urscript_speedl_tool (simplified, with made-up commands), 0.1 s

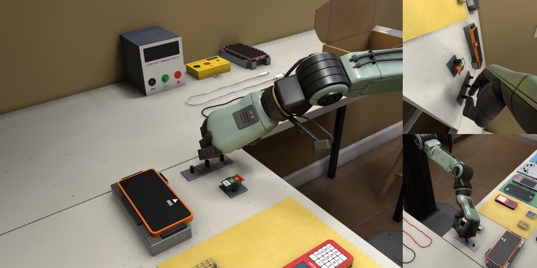R 12 436 642, -27 74 61, -91 0 -41, 0, tips 22 43 129, 24 68 131, 8 53 86, -14 49 77. Camera 461, -3 52 85, 100 6 0

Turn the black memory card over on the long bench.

speedl(in_tool([-0.026, -0.001, -0.025, -0.12, 0.00, -0.14]), a=5)
rq_move(255)
set_thumb([0.000, 0.000, 0.000])
set_index([0.000, 0.000, 0.000])
set_middle([0.000, 0.000, 0.000])
set_ring([0.000, 0.000, 0.000])
